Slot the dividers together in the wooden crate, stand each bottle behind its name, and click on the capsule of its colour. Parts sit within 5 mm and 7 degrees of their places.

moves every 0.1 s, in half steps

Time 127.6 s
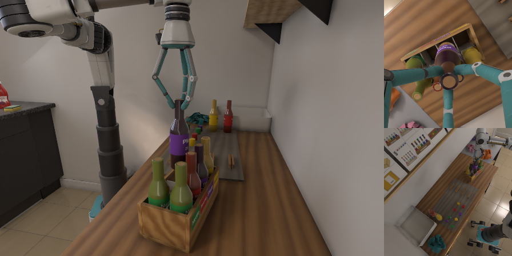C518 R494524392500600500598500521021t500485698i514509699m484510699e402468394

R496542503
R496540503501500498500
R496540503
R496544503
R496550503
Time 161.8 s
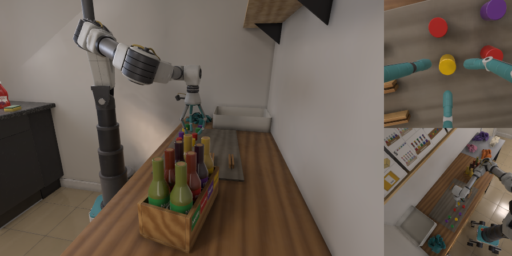C518 R504582506500600500578500563056t500465700i529517699m471517699e461499425

R498498499
hold
hold
R499498502
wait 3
R497510501t500506500i496498500m504498500
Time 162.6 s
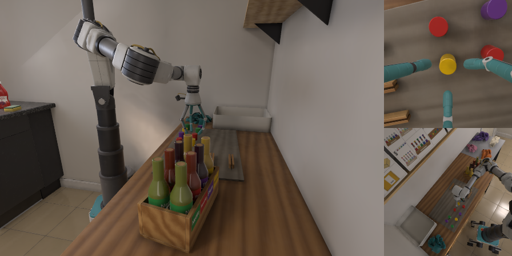C518 R504582506500600500578500563055t500465700i529517699m471517699e461499425

R496526503
R496542503t500506500i496498500m504498500
R496550503t500506500i496498500m504498500
R496546503t500506500i496498500m504498500
R497536501t500506500i496497500m504498500e498508504
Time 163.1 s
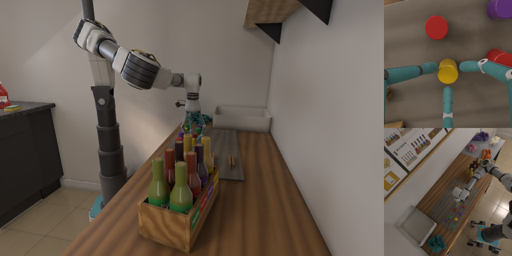C518 R504591506500600500578500563039t500476700i523513699m477513699e461503426

R497520501t500506500i496497500m504498500
R497508501t500506500i496498500m504498500
Rt500506500i496498500m504498500
Rt500502500i496498500m504498500
Rt500507498i492496498m507496498
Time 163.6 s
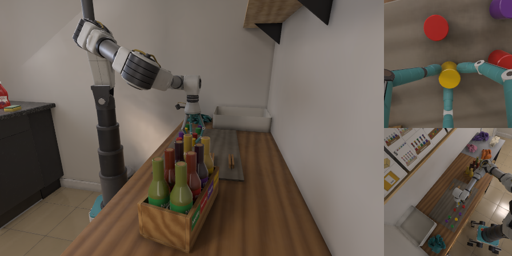C518 R504593506500600500578500563028t500482700i519511700m481511700e461503427

Rt500517493i480488492m520488492
Rt500526489i468481485m532481485
Rt500527489i466480484m534480484
Rt500525490i466480484
Rm533479484
Ri466479483
hold
